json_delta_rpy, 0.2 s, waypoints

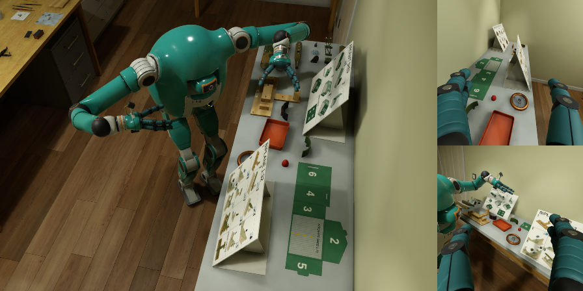R 379 -293 318, 21 97 -7, 95 -19 25, 126, tips 0 -75 146, 12 74 147, -12 74 147. L 464 179 320, 77 -57 -29, -57 -81 10, 126, tips 0 75 145, 12 -74 147, -12 -74 147. Base. Camera 1427 -646 1393, -57 32 -76, 51 86 -2

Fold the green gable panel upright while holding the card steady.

{"right": {"position": {"x": 0.2, "y": -0.1, "z": -0.2}}, "left": {"position": {"x": 0.2, "y": -0.3, "z": 0.2}}, "base": {"forward": 4.5, "left": -10.2, "turn_left": 0.8}}
